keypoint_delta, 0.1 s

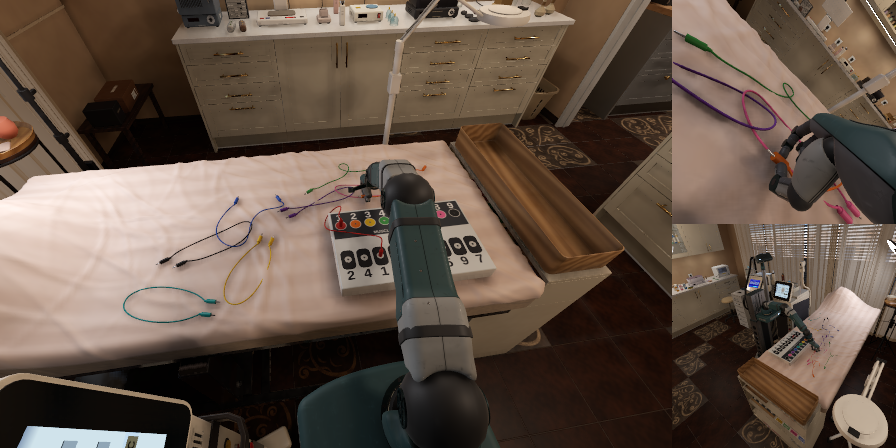R 116 791 826, 6 100 1, -9 0 100, 1, tips 17 34 107, 21 55 110, 7 45 63. Base. Head -12 49. Camera 798, 0 75 66, 100 0 0

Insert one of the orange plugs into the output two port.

R500497492474500502479500493t501502499i500492495m500500502 B500500500
